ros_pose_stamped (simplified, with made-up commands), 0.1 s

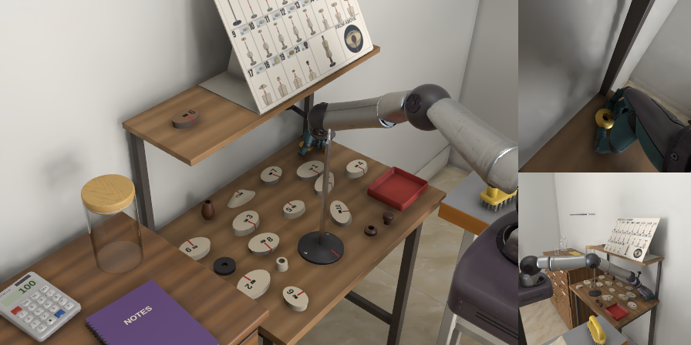R 799 -267 -4, 33 10 -94, 28 -96 0, 22, tips 17 20 106, 17 72 107, 6 44 73, -10 40 65, -21 39 59. Base. Camera -146 976 1070, 54 -59 -60, -74 -67 0
pose: {position: {x: 0.7985, y: -0.2665, z: -0.0037}, orientation: {x: -0.975, y: -0.141, z: -0.172, w: 0.025}}
gripper: {position: 0.0222}
thumb: {thumb_x: 0.0167, thumb_y: 0.0203, thumb_z: 0.1062}
index: {index_x: 0.0168, index_y: 0.0715, index_z: 0.1073}
middle: {middle_x: 0.0063, middle_y: 0.0436, middle_z: 0.0733}
ring: {ring_x: -0.0098, ring_y: 0.0403, ring_z: 0.0653}
little: {little_x: -0.0214, little_y: 0.0391, little_z: 0.0590}
base: {forward: 0.0000, left: 0.0000, turn_left: 0.000}

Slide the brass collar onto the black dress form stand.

pose: {position: {x: 0.7966, y: -0.2658, z: 0.0007}, orientation: {x: -0.975, y: -0.141, z: -0.172, w: 0.025}}
gripper: {position: 0.0064}
thumb: {thumb_x: 0.0167, thumb_y: 0.0259, thumb_z: 0.1051}
index: {index_x: 0.0180, index_y: 0.0654, index_z: 0.1056}
middle: {middle_x: 0.0063, middle_y: 0.0435, middle_z: 0.0708}
ring: {ring_x: -0.0099, ring_y: 0.0403, ring_z: 0.0628}
little: {little_x: -0.0206, little_y: 0.0391, little_z: 0.0566}
base: {forward: -0.0001, left: 0.0001, turn_left: 0.000}
